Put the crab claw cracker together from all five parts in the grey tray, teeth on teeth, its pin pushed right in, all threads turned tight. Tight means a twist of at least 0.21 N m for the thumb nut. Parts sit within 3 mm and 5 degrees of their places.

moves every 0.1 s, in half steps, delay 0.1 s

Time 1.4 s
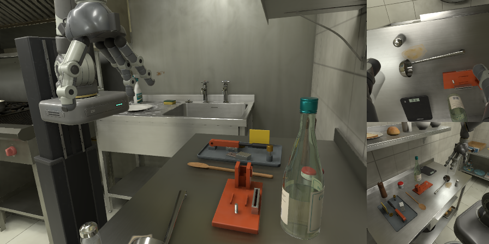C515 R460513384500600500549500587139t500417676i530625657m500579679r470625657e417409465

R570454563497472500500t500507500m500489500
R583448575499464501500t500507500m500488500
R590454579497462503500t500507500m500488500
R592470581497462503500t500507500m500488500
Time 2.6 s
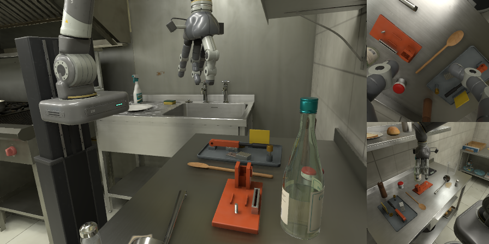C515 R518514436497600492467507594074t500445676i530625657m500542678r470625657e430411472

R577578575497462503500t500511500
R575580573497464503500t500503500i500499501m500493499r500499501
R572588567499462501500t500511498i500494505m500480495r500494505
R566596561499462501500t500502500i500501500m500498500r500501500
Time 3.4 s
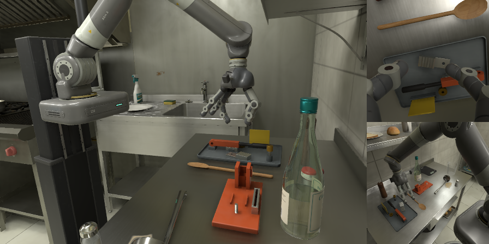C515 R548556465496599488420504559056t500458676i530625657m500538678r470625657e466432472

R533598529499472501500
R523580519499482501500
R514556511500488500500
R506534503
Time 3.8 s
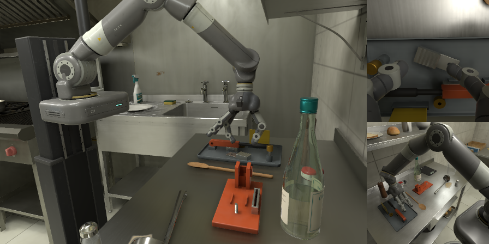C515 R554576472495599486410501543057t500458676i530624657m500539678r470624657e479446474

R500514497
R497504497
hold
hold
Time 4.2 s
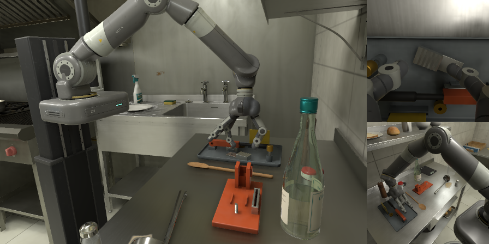C515 R555579472496599487409502542057t500458676i530624657m500539678r470624657e481449474

hold
hold
R500508497503502500500
R500518494506504500500
R500526492506506500500
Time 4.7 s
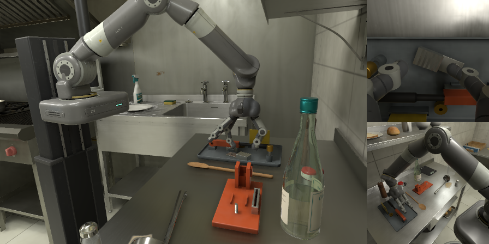C515 R555580471496599488410501543057t500458676i530624657m500539678r470624657e481449473

R498530493
R499526499503502500500
R500518500t500504500m500496500
R499510499t500512500m500488500
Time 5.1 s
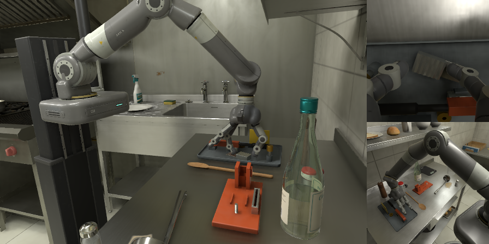C515 R555586471495599491411500546057t500458676i530624657m500539678r470624657e483453470

R500504500t500506499i500498502m500490498r500498502
R500502500t500514496i500494505m500477493r500494505
Rt500522492i500493506m500463485r500493506
Rt500526491i500492506m500461484r500492506
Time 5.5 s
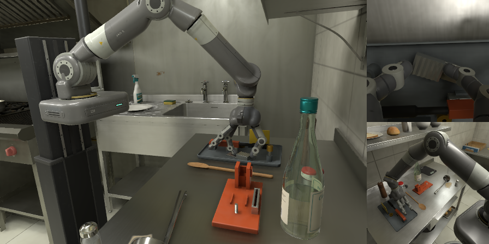C515 R555587470495599491411500546045t500465675i530621660m500533677r470621660e484454470

Rt500527491i500492506m500460484r500492506
Ri500492506m500460484r500492506
Ri500492505r500492505
R500498500i500492505r500492505
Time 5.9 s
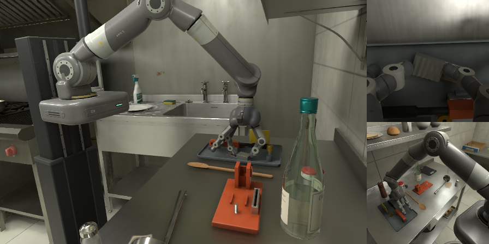C515 R555587470495599491411500546044t500465675i530612667m500532677r470612667e484454470

R500492500i500492505r500492505
R499484499i500492505r500492505
R497472497499504499500i500492504r500492504
R494464492500512500500
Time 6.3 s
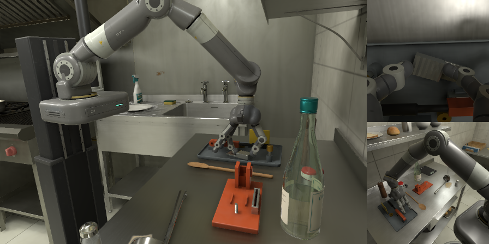C515 R555585470495599491411500546043t500466675i530602673m500532677r470602673e483453470

R490460482501526499500i500495502r500495502
R485460469501540496500
R477466455500556494500
R470472445501570496500
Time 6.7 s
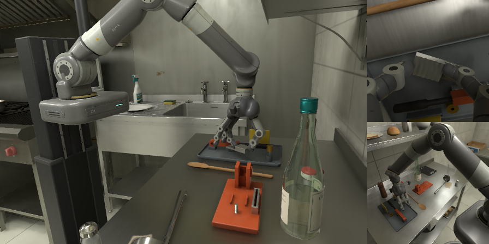C515 R552577465496600492426502567043t500466675i530596676m500532677r470596676e479447469

R468476444501576496500
R468476441501578496500e477472495
R470478442501578496500e479476496
R471478444501578496500e479480493
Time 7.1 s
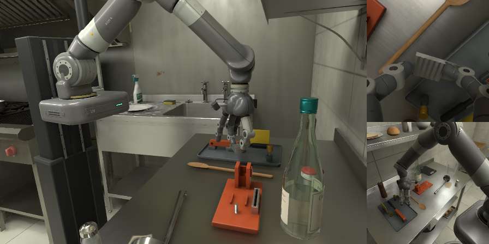C515 R545572452497600496477503597043t500466675i530596676m500532677r470596676e473440467

R472480445503578497500e482482493
R474480449503578497500
R475482451501578499500
R477482452503578500500
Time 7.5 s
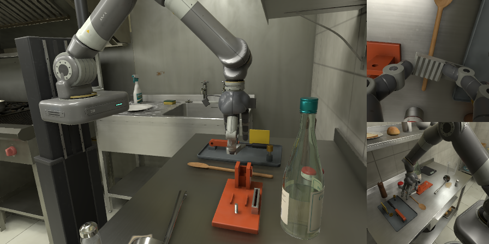C515 R539568441498600499538501593043t500466675i530596676m500532677r470596676e469436466

R477482452503578500500
R477484452503578500500
R480486452503576500500
R482486449503578500500
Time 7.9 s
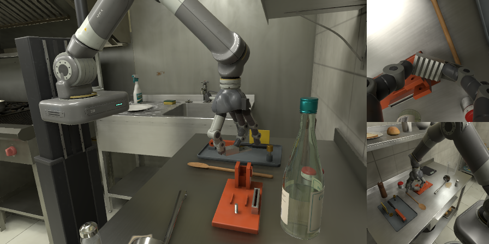C515 R534564430499600503584500554043t500466675i530596676m500532677r470596676e466434465

R484488448504578501500e503504497
R485490449506578503500e507508496
R488490452506578503500e507510493
R489490451506578503500e507510493
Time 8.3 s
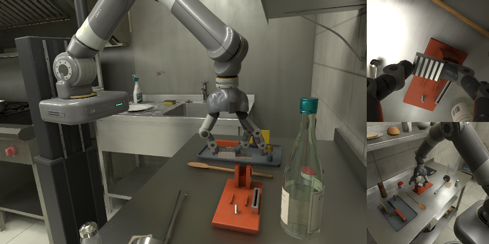C515 R530562419500600507600500494043t500466675i530596676m500532677r470596676e467435463

R491496452504578501500
R497502455501578501500
R504510459501576501500
R509518462500578500500
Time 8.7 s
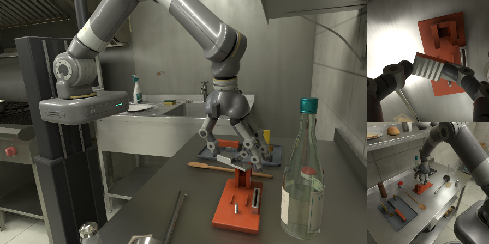C515 R529562408504600509578503438043t500466675i530596676m500532677r470596676e469438462

R512522462499578499500
R512524464499576499500
R512526467500572497500
R512528470500564497500
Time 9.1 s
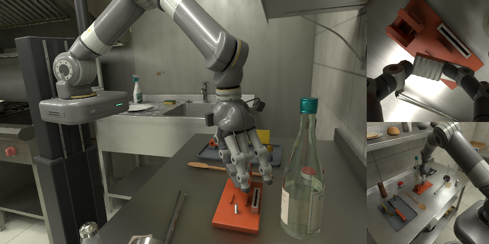C515 R532568400508600505529503404043t500466675i530596676m500532677r470596676e475444462

R508528477500548497500e524530507
R505526486500532497500
R503520494500518497500
R500514497499506499500
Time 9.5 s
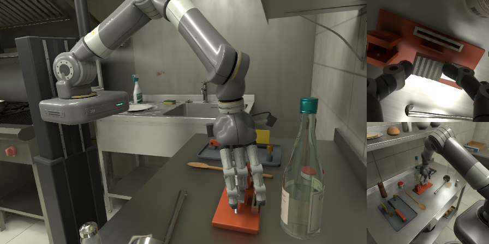C515 R534574395511599503495504400043t500466675i530596676m500532677r470596676e480451462

R499506499
hold
hold
R500498500500502500500
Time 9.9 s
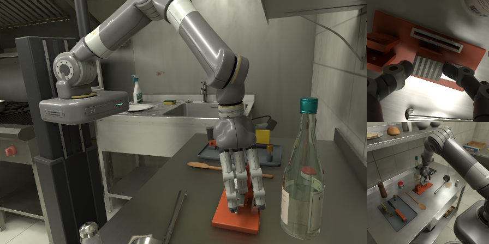C515 R534576395511599503494503400043t500466675i530596676m500532677r470596676e481452462

hold
hold
hold
R497500500499502501500
R497506500499504501500
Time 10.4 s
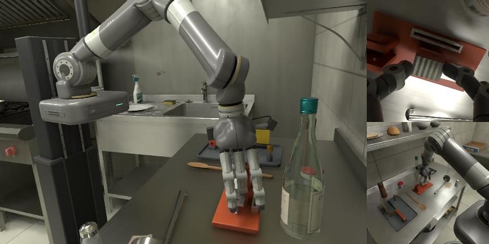C515 R534576395511599503493503400043t500466675i530596676m500532677r470596676e481453462

R499508501
R499506501
R499506499
R499506499501500501500
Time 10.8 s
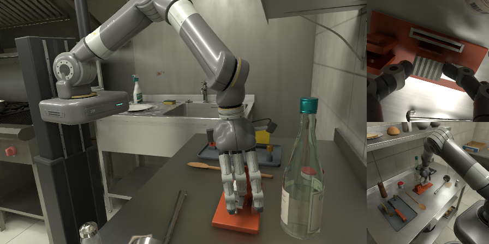C515 R534578395511599502491503400043t500466675i530596676m500532677r470596676e482453463

R500506500503500500500
R500508500
R499508499501500499500
R500506500504500499500
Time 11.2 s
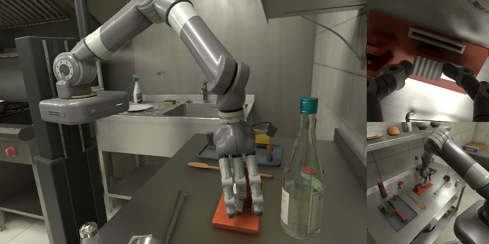C515 R534580395511599503491504400043t500466675i530596676m500532677r470596676e482455461

R500506500
R499506499
R500506500
R500504500
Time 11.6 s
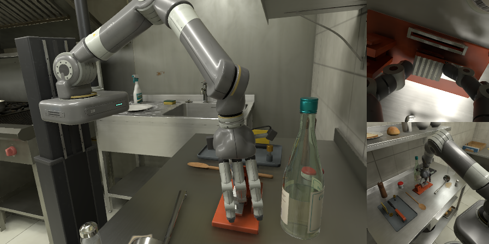C515 R534582395511599505491506401043t500466675i530596676m500532677r470596676e482456459

hold
hold
hold
R500502500t500514496m500479494
Rt500501500m500499500
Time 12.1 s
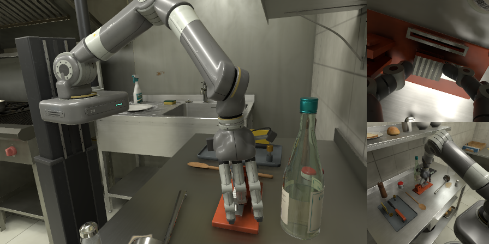C515 R534582395511599505491506401043t500466675i530596676m500532677r470596676e483457459

Rt500498500m500501500
Rt500497500m500502500
R499500501
hold
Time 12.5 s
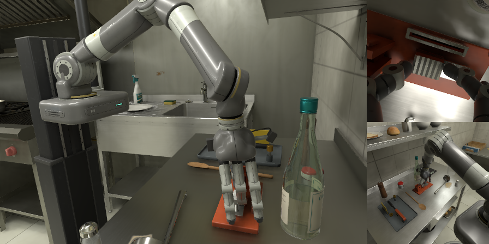C515 R534583395511599505491506401047t500464675i530596676m500534677r470596676e483457459

hold
R500494500
R500486500
R499474501500498500500i500507497m500501500r500507497
R496466507500494500500t500502501i500529481m500497501r500529481
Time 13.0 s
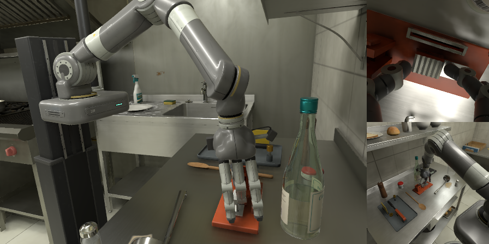C515 R534581395511599505491506401048t500463675i530596676m500535677r470596676e482456459

R490460521497482500500t500503501m500496501
R484460537496466501500t500504501
R477464555493450502500t500502500i500506495m500496499r500506495
R470470568493436502500t500509498i500497503m500487496r500497503
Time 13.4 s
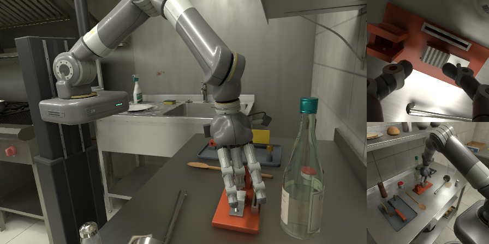C515 R532573400511599505506504400043t500465676i530623659m500532678r470623659e478448463

R466474578493428504500t500501500i500501499m500499500r500501499
R466476584493422504500i500501499m500503501r500501499
R471480584493422504500
R480484581494422503500
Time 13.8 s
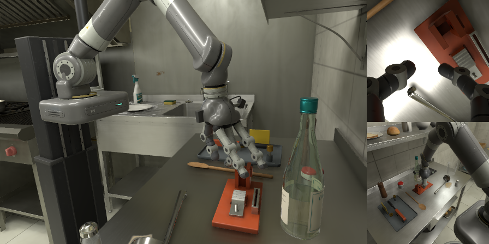C515 R525567417507600503557498418036t500469675i530623658m500528677r470623658e469434470

R488490578496422504500e476476527
R498492576496422507500
R505496578497422506500
R508496575497422506500
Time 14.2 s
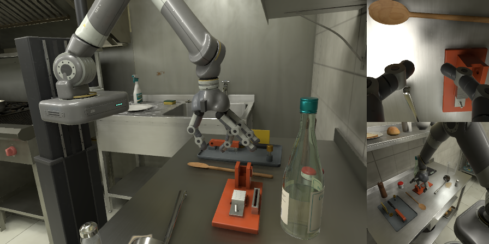C515 R522564434503600502594498467039t500467676i530624657m500530678r470624657e462428476

R511498572497422506500
R514500575500424506500
R518502573500424506500
R521502570500422506500
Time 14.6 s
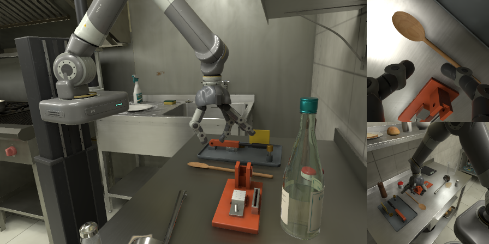C515 R524564451499600500596501527039t500467676i530624657m500530678r470624657e460426480

R522504572503422506500
R525506572503424506500
R531506569503424506500e521518515
R535510567503422506500
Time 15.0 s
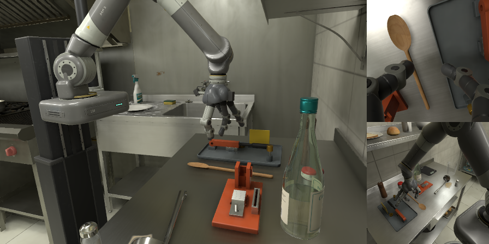C515 R529565467495600499563504578039t500467676i530624657m500530678r470624657e463428481

R545514566504422507500
R555518564504424507500
R563522561507424507500
R566526561507424507500
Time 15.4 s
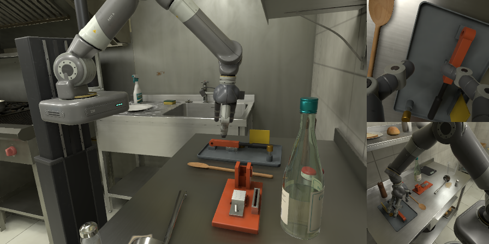C515 R539568482490599497506504600039t500467676i530624657m500530678r470624657e471435484

R566528556509430506500
R557530550507438504500
R544532538506452503500
R531530528504466501500
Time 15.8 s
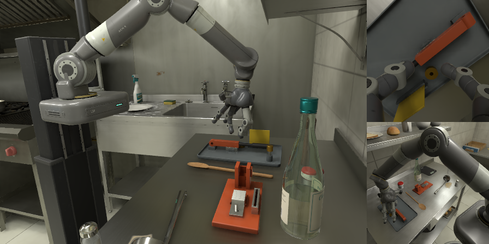C515 R553574495486599496453497588039t500467676i530624657m500530678r470624657e482449485

R519522515503482500500
R507516507
R501508501
hold
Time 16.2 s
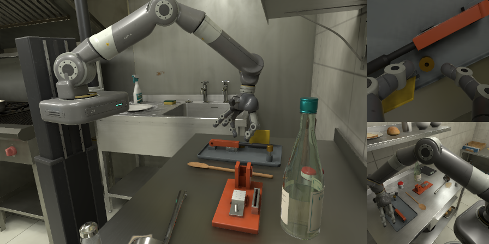C515 R558579499485599496439494579039t500467676i530624657m500530678r470624657e487457486

hold
R499500499500500500500
hold
R500502500
R500508500
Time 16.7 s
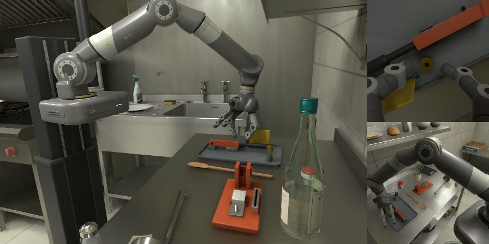C515 R558580499486599496439495579039t500467676i530624657m500530678r470624657e487457486

R501516501
R503524503
R503528503
R504526501
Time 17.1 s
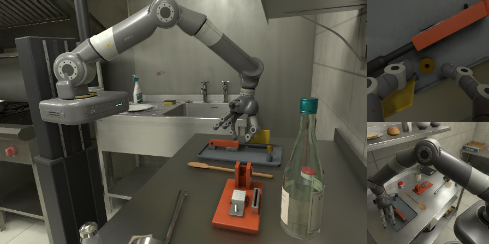C515 R558584499486599496439494579039t500467676i530624657m500530678r470624657e489461486

R504520501
R501514501
R500508500t500508500m500492500
R500504500t500512500m500488500
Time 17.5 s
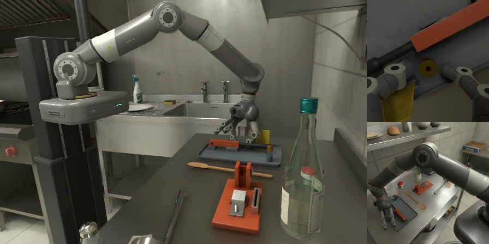C515 R559588500486599496439495579039t500467676i530624657m500530678r470624657e490463486

R499504501t500512500m500489500
Rt500506498i500498502m500491497r500498502
Rt500514494i500493506m500476489r500493506
Rt500523489m500463480
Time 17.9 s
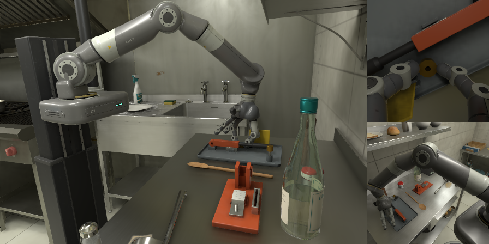C515 R560588500486599496439495579025t500475676i530624657m500523679r470624657e490463486

Rt500526488i500492506m500462480r500492506
Rt500526489i500492506m500462481r500492506
Ri500492506r500492506
R499500501i500492505r500492505
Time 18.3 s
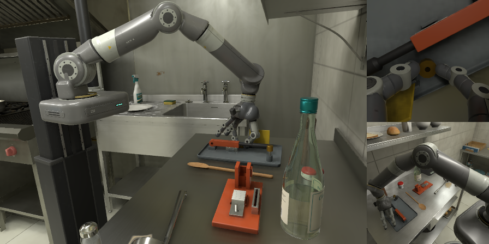C515 R559588500486599496439495579022t500476675i530615665m500521677r470615665e490463486

R499492501i500492505r500492505
R499478499500502500500i500492505r500492505e493484507
R494468494497506500500i500492505m500467483r500492505
R490452490496518499500t500520492i500493504m500464480r500493504
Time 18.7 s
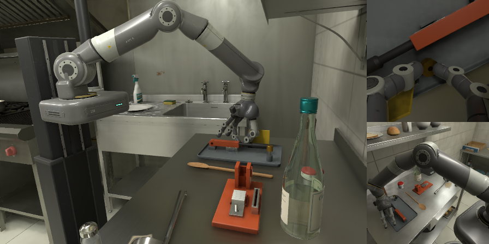C515 R559586500486599496440495580013t500482673i530605671m500518677r470605671e489461487

R480438480494534497500t500518493i500496502m500464481r500496502
R470430471493550496500t500516493m500465481
R461426465490564496500t500515494i500498500m500466482r500498500
R458426460487574496500t500514495m500468484
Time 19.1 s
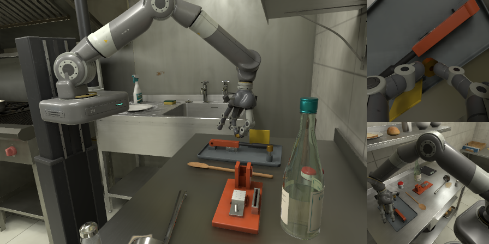C515 R555573496487599495461500592012t500483673i530598675m500519678r470599675e482450487

R456424457489578494500t500512496i500497501m500470485r500497501
R454426455489580494500m500471486
R454432453489580494500t500512496m500473487
R460444450489578494500t500511496m500475488
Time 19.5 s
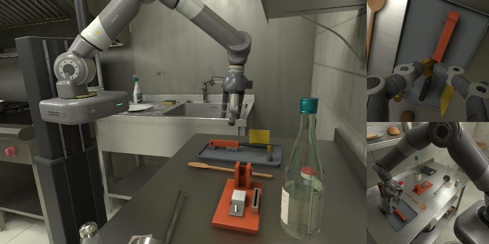C515 R545556486489599494521509597013t500482674i530596676m500518678r470596676e470434488

R462456444490578496500m500477489
R465470438491580494500t500510496m500478490e468476508
R468482433490580493500m500479490
R469490431490578493500
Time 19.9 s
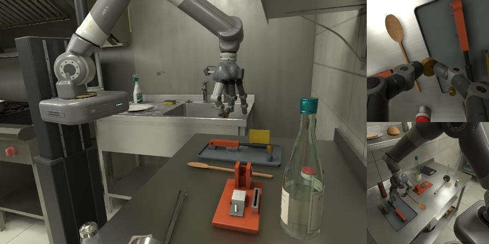C515 R536546474490599493574512566013t500482674i530595676m500518678r470595676e460426489

R471492430491578492500m500480491
R471494430491578492500t500509497
R472494428491578492500
R476498430491580492500
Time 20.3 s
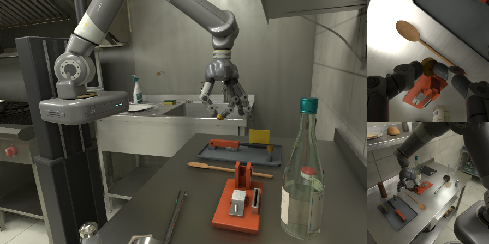C515 R530545458492599491599509510013t500482674i530595676m500518678r470595676e456423489

R479502430493580490500
R482508430493578490500
R488510429493578490500
R491512429493578490500t500509497m500481492e523516503
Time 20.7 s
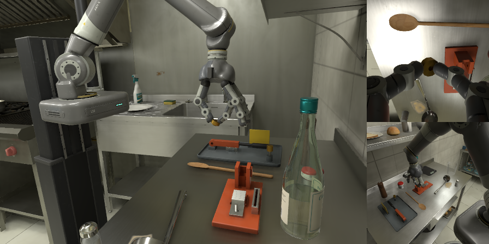C515 R525545442494599491586501449014t500481674i530595676m500518678r470595676e456423487

R491514429491578489500
R493516429493578487500t500508497m500482492
R493518429496578487500
R496524427496580487500
